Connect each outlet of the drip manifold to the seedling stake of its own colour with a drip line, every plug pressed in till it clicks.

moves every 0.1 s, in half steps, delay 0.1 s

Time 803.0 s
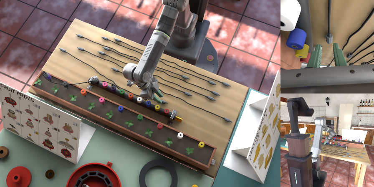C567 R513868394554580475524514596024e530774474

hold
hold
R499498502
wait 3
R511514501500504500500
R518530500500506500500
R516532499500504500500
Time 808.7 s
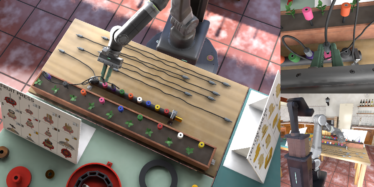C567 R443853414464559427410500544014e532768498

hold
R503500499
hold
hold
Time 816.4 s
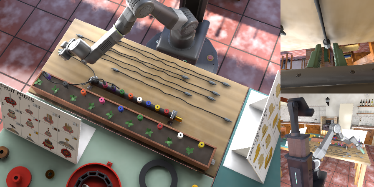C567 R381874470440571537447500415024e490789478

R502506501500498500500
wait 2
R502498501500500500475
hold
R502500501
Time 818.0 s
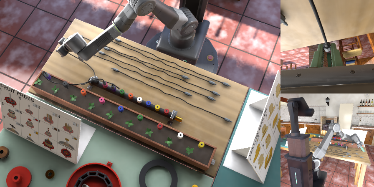C567 R383863467450582529440492420014e494786481

R534404457469516482500
R537410450470516480500
R542416445470516480500
R547424439471516483500
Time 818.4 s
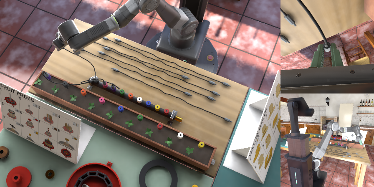C567 R390845458463592516431485430014e497784481

R552432435471516483500
R556444427469516482500
R557454424469518482500
R562462419469518482500
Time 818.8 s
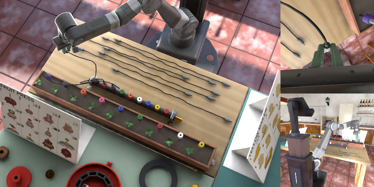C567 R401832443477597499421480443014e499783480

R565472419469516482500
R566480417469516482500
R565486414469516482500
R565494414469516482500
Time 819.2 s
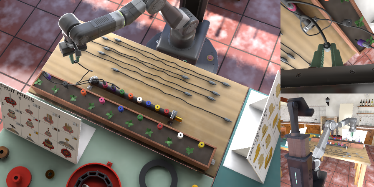C567 R414827425489597479412481458014e503782478

R565500414469516482500
R566502415469516482500
R565506414469516482500
R565512414469516482500
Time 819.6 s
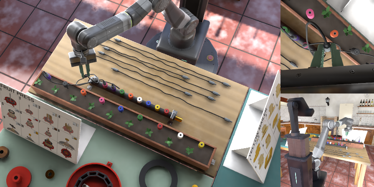C567 R430827404499590456404487474014e510778478

R563518418469516482500
R554530431469516482500
R542538450468516483500
R525536470473514486500
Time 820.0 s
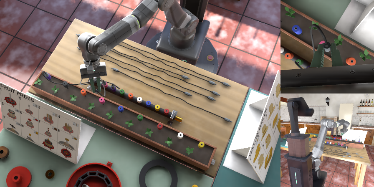C567 R440832389504579439401495486014e514777478

R510528489480510490500
R503514499489506494500
hold
hold
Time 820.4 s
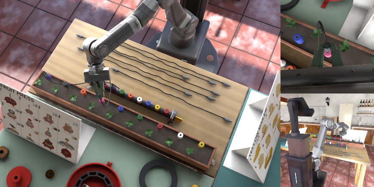C567 R442837386505571429400500493014e515776480

hold
hold
hold
hold
R504508502
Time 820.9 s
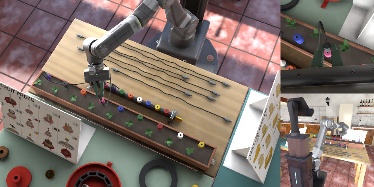C567 R442837387505571429400500493014e515776480

R504518502498500499500
R502520501
R502516501
R502518501
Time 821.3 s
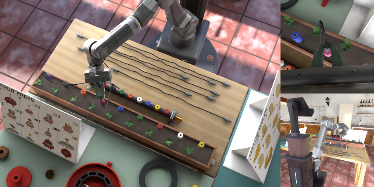C567 R442841386505570429400500493014e514776480

R504524502
R502534501
R502538501
R502538501
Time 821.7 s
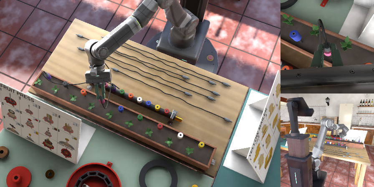C567 R442844387504569427400499493015e514776480

hold
R502524501
R502514501
R502504501
